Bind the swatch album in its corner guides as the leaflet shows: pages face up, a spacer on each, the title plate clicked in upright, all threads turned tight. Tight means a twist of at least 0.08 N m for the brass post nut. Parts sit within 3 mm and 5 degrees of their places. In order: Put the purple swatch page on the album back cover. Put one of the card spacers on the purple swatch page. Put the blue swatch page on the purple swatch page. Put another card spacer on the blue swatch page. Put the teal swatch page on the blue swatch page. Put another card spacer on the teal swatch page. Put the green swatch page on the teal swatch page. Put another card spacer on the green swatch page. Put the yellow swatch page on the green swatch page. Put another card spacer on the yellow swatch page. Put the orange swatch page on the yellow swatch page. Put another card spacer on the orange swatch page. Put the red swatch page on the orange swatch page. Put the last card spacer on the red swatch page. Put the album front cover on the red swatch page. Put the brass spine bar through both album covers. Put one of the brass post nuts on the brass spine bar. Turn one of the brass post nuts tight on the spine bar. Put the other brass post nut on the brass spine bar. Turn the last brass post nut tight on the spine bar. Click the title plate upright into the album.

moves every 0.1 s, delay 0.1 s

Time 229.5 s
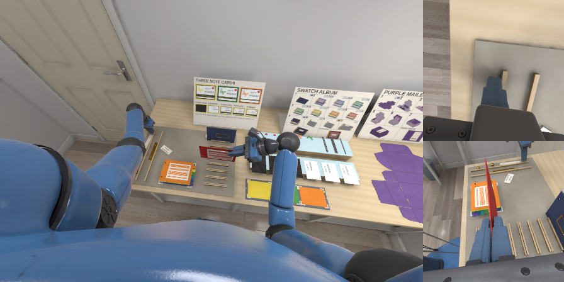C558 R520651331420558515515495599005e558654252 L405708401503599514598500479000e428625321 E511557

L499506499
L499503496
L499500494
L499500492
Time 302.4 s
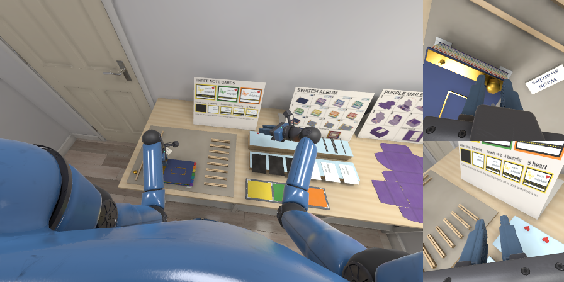C558 R567665374444558559577510563022e569648267 L437700344500600500477500597027e449655267 E511557

L500499500500448500500
L500499500500447500500
L500500500500449500500
L500500500500458500500
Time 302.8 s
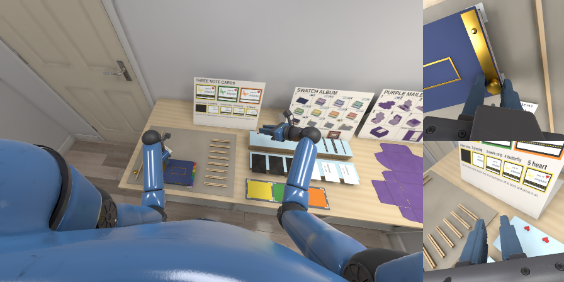C558 R567665374444558559577510563022e569648267 L437700344500600500414500551027e449655266 E511557

L500500500500471500488
L500500500500495500500
L500500500500519500500
L500500500500538500500
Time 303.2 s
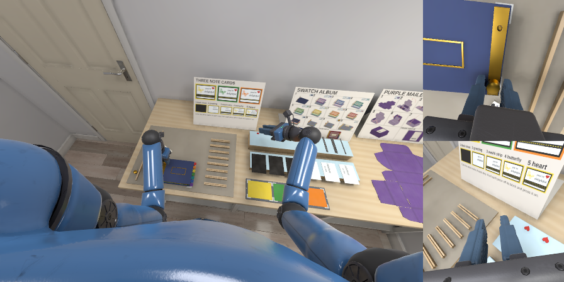C558 R567665374444558559577510563022e569648267 L437700344500600500404500527020e449655266 E511557

L500500500500549500500
L500500500500552500500
L500500500500552500500
L500500500500552500500
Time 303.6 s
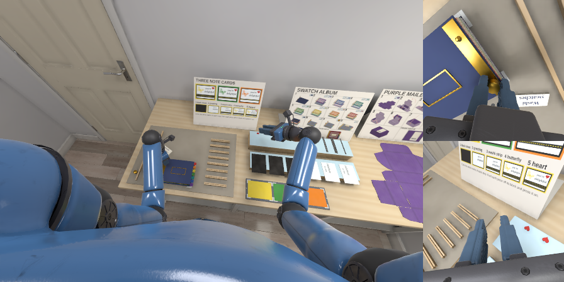C558 R567665374444558559577510563022e569648267 L437700344500600500446500584019e449655266 E511557

L500499500500553500500
L500499500500553500500
L500499500500552500500
L500499500500552500500
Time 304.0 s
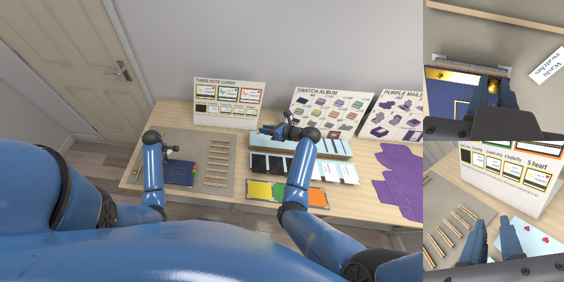C558 R567665374444558559577510563022e569648267 L437700344500600500524500597019e449655266 E511557

L500499500500553500500
L500499499500553500500
L500499499500553500500
L500499500500552500500
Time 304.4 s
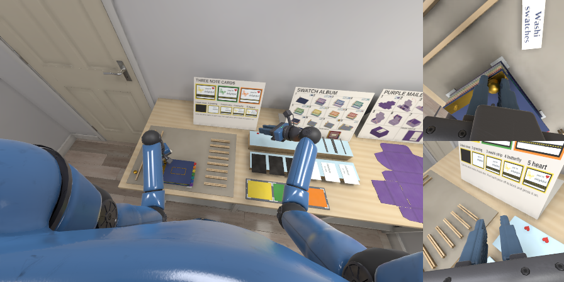C558 R567665374444558559577510563022e569648267 L437700344500600500592500540019e449655266 E511557

L500499500500552500500
L500499500500553500500
L500499500500553500500
L500499500500552500500
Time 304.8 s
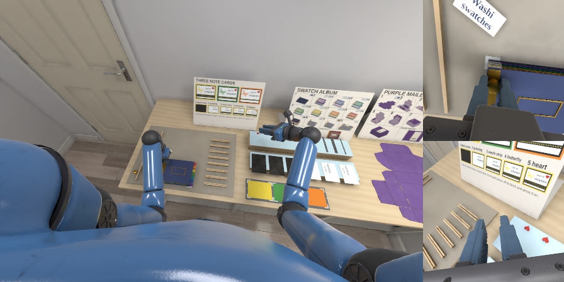C558 R567665374444558559577510563022e569648267 L437701344500600500596500470019e449655266 E511557

L500499500500552500500
L500499500500553500500
L500499500500553500500
L500499499500553500500
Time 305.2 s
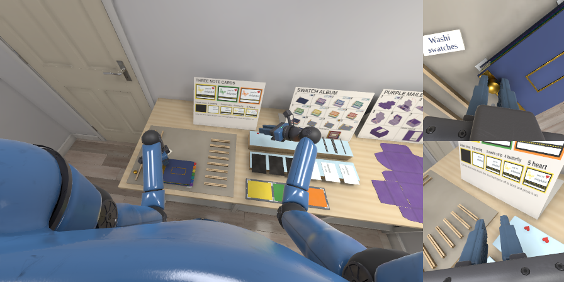C558 R567665374444558559577510563022e569648267 L437701344500600500544500410019e449655266 E511557

L500499499500552500500
L500499500500552500500
L501499500500553500500
L501499500500553500500
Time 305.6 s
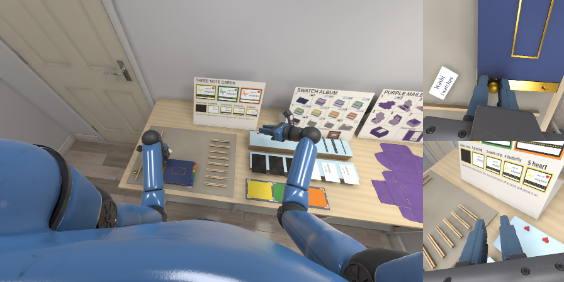C558 R567665374444558559577510563022e569648267 L437701344500600500466500406019e449655266 E511557

L500499499500551500510
L500499499500542500507
L500499499500531500500
L500499500500517500500
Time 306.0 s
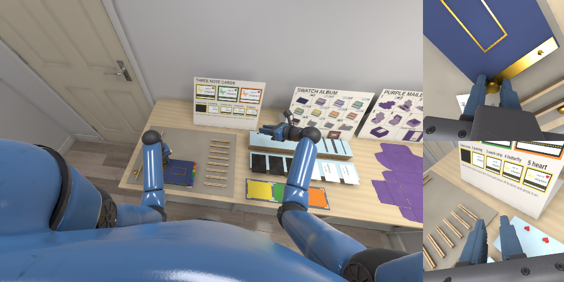C558 R567665374444558559577510563022e569648267 L437700344500600500411500454029e449655266 E511557

hold
L500500500500501500500
hold
hold
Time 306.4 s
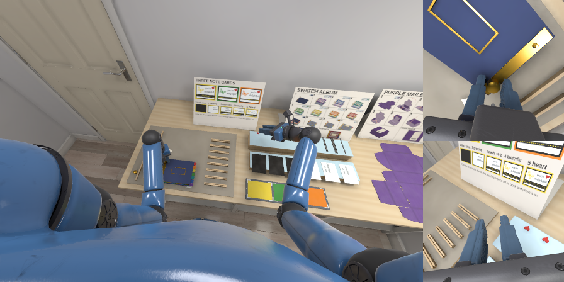C558 R567665374444558559577510563022e569648267 L437700344500600500409500459026e449655266 E511557

hold
L500500500500487500500
L500500500500473500500
L500500500500461500500
L500499500500452500500
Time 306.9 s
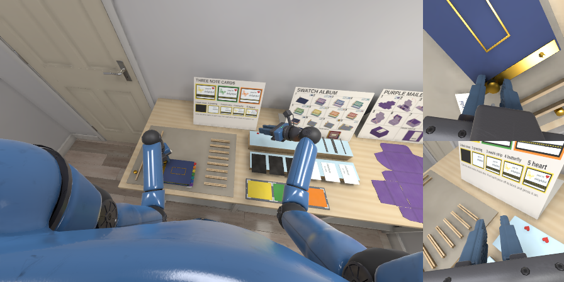C558 R567665374444558559577510563022e569648267 L437700344500600500424500435026e449655266 E511557

L500499499500449500500
L500500499500448500500
L500500500500447500500
L500500500500447500500
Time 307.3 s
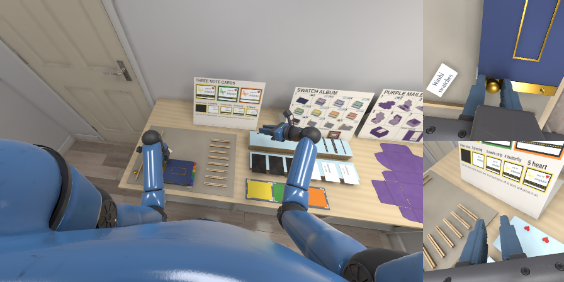C558 R567665374444558559577510563022e569648267 L437700344500600500492500400026e449655266 E511557

L500500500500448500500
L500500500500448500500
L500499500500447500500
L500499500500447500500
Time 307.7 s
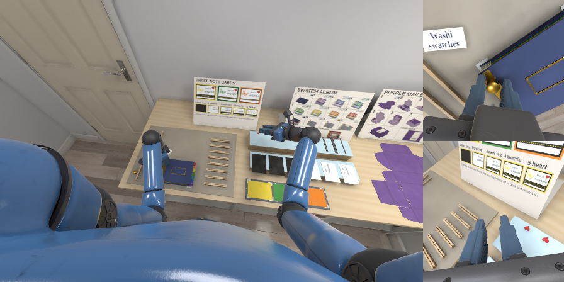C558 R567665374444558559577510563022e569648267 L437700344500600500567500426026e449655266 E511557

L500500500500448500500
L500500500500448500500
L500500500500448500500
L500500500500448500500
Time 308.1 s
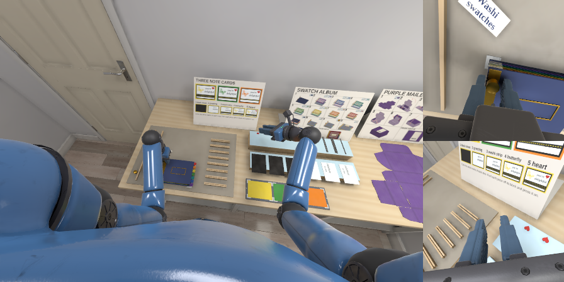C558 R567665374444558559577510563022e569648267 L437700344500600500600500508026e449655266 E511557

L500500499500447500500
L500499499500447500500
L500499500500448500500
L500500500500448500500
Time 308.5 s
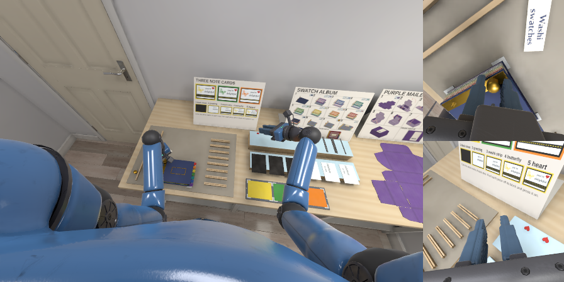C558 R567665374444558559577510563022e569648267 L437700344500600500570500571026e449655266 E511557

L500500500500447500500
L500500500500447500500
L500500500501448500500
L500500500501448500500
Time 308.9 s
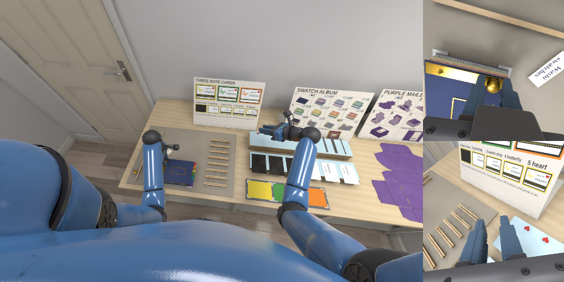C558 R567665374444558559577510563022e569648267 L437700344500600500497500600026e449655266 E511557

L500499499500447500500
L500499499500447500500
L500500500500448500500
L500500500500450500500
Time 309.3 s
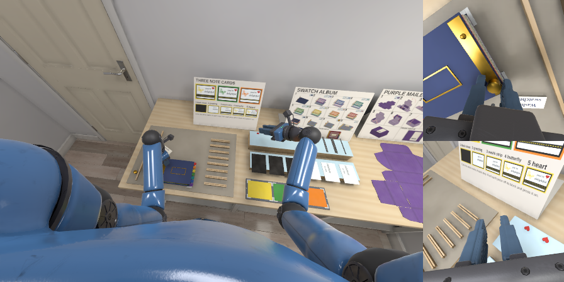C558 R567665374444558559577510563022e569648267 L437700344500600500426500567026e449655266 E511557

L500500500500457500500
L500500500500470500489
L500499500500495500500
L500499500500520500500
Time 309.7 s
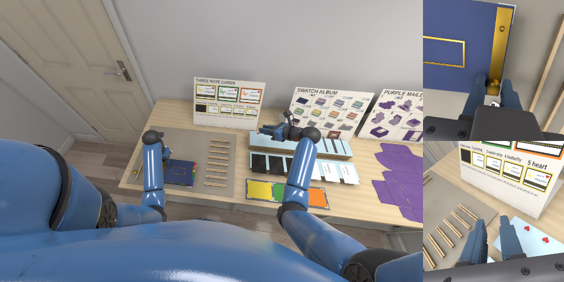C558 R567665374444558559577510563022e569648267 L437701344500600500402500519026e449655266 E511557

L500500500500538500500
L500500500500548500500
L500500500500552500500
L500500500500552500495
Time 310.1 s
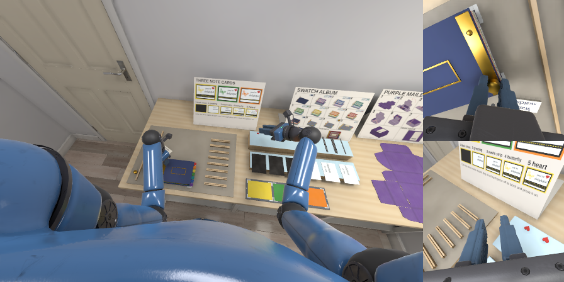C558 R567665374444558559577510563022e569648267 L437700344500600500430500572019e449655266 E511557

L500500500500552500500
L500500500500553500500
L500500500500553500500
L500500500500552500500
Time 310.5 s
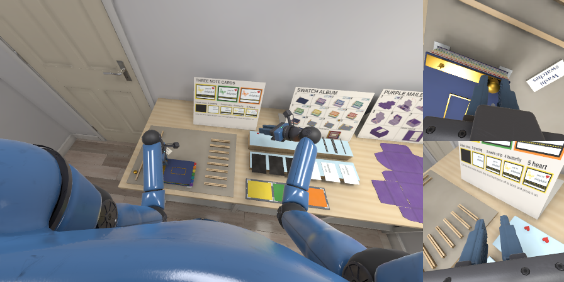C558 R567665374444558559577510563022e569648267 L437700344500600500504500600019e449655266 E511557

L500500500500552500500
L500500500500553500500
L500500499500553500500
L500500499500553500500
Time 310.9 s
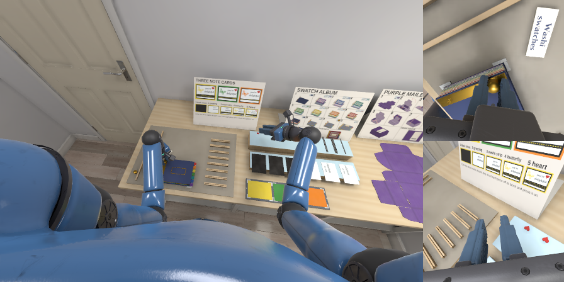C558 R567665374444558559577510563022e569648267 L437700344500600501582500558019e449655266 E511557

L500500499499552500500
L500500499499552500500
L500500500500553500500
L500500500500553500500
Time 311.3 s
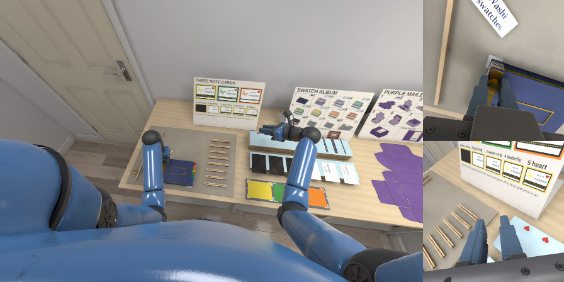C558 R567665374444558559577510563022e569648267 L437700344500600500600500491019e449655266 E511557

L500500500500552500500
L500500499500552500500
L500500499500553500500
L500500500500553500500
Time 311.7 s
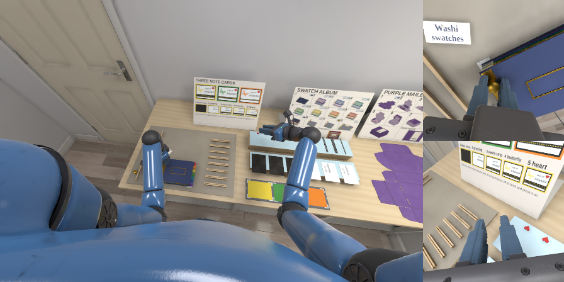C558 R567665374444558559577510563022e569648267 L437700344500600500553500415019e449655266 E511557

L500500500500552500500
L500500500500552500500
L500500500500553500500
L500500500500553500500
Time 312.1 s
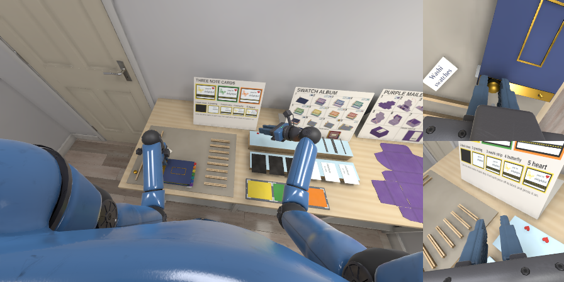C558 R567665374444558559577510563022e569648267 L437700344500600500485500401019e449655266 E511557

L500499500500552500500
L500499500500551500510
L500499500500542500506
L500499500500531500500
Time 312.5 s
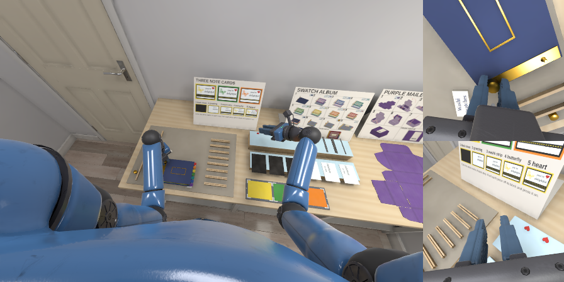C558 R567665374444558559577510563022e569648267 L437700344500600500416500445019e449655266 E511557

L500499500500517500500
hold
L500499500500501500500
hold
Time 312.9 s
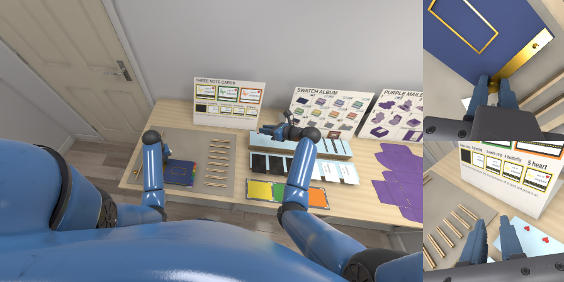C558 R567665374444558559577510563022e569648267 L437700344500600500409500459019e449655266 E511557

hold
hold
hold
L500500499500487500500
L500500499500473500500
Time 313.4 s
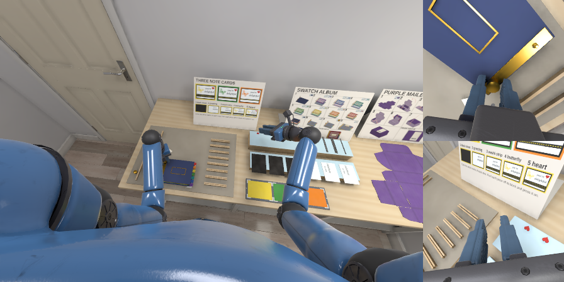C558 R567665374444558559577510563022e569648267 L437700344500600500410500456025e449655266 E511557

L500500500500461500500
L500500500500453500500
L500500500500449500500
L500500500500447500500
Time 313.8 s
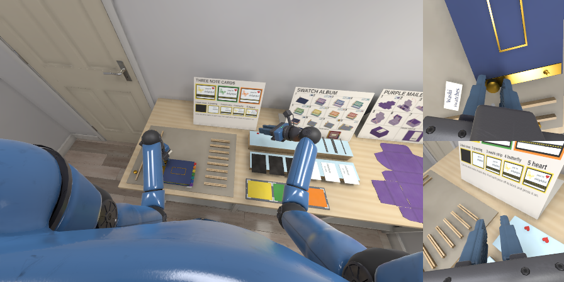C558 R567665374444558559577510563022e569648267 L437700344500600500463500407025e449655266 E511557

L500500500500447500500
L500500500500448500500
L500500500500448500500
L500499499500448500500
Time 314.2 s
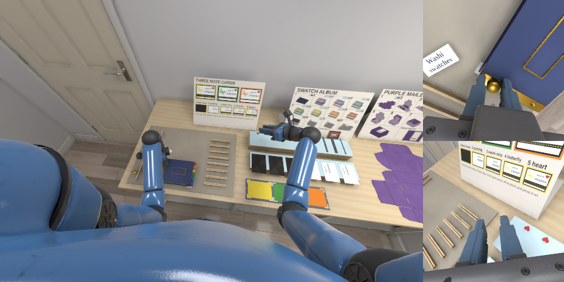C558 R567665374444558559577510563022e569648267 L437700344500600500532500405025e449655266 E511557

L500499499500447500500
L500500500500447500500
L500500500500448500500
L500500500500448500500
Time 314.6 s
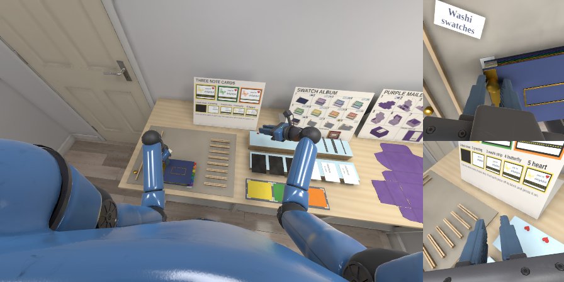C558 R567665374444558559577510563022e569648267 L437700344500600500591500458025e449655266 E511557

L500500500500447500500
L500500500500447500500
L500499500500448500500
L500499500500448500500
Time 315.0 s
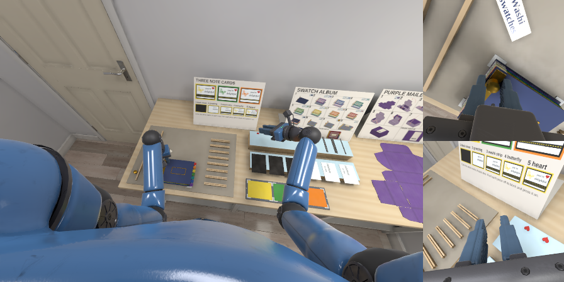C558 R567665374444558559577510563022e569648267 L437701344500600500593500537025e449655266 E511557

L500500500500448500500
L500500500500447500500
L500500500500447500500
L500500499501448500500
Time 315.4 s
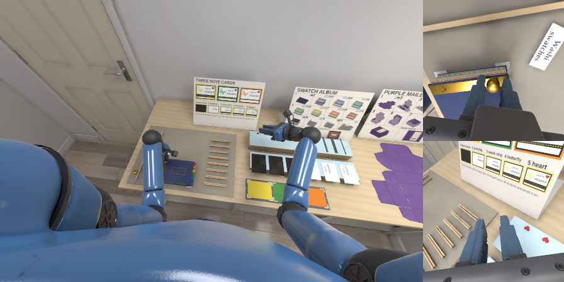C558 R567665374444558559577510563022e569648267 L437700344500600500537501593025e449655266 E511557

L500499499501448500500
L500499500500447500500
L500500500500447500500
L500500500500448500500
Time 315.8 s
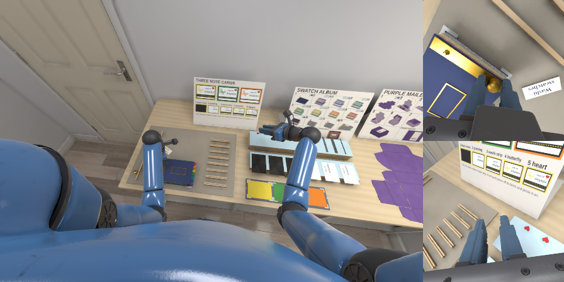C558 R567665374444558559577510563022e569648267 L437700344500600500449500586025e449655266 E511557

L500500500500448500500
L500500500500449500500
L500500500501457500500
L500499500501470500490
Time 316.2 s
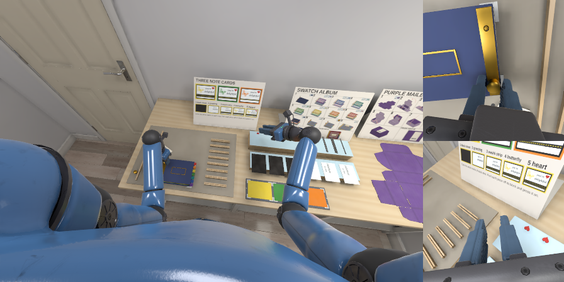C558 R567665374444558559577510563022e569648267 L437701344500600500406500535025e449655266 E511557

L500499499500496500500
L500500500500520500500
L500500500500537500500
L500500500500548500500
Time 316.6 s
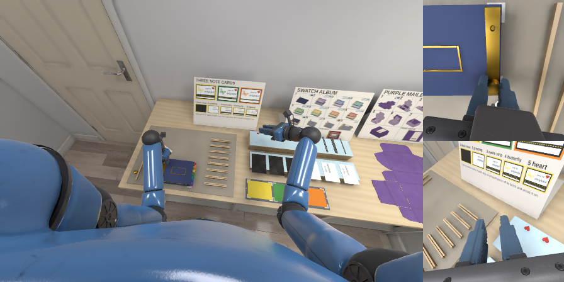C558 R567665374444558559577510563022e569648267 L437700344500600500408500540019e449655266 E511557

L500500500500552500500
L500500500500553500496
L501500500500553500500
L501500500500552500500
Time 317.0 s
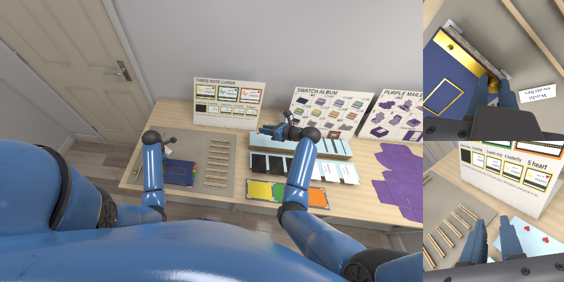C558 R567665374444558559577510563022e569648267 L437700344500600500465500594019e449655266 E511557

L501500500500552500500
L501500500500553500500
L501500499500553500500
L501500499499553500500
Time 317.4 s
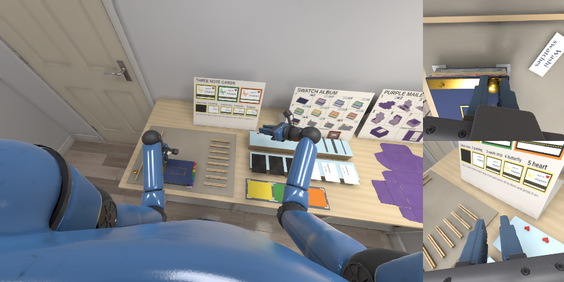C558 R567665374444558559577510563022e569648267 L437700344500600500543500590019e449655266 E511557

L501500499499553500500
L501500499500552500500
L500500499500552500500
L500500499499553500500
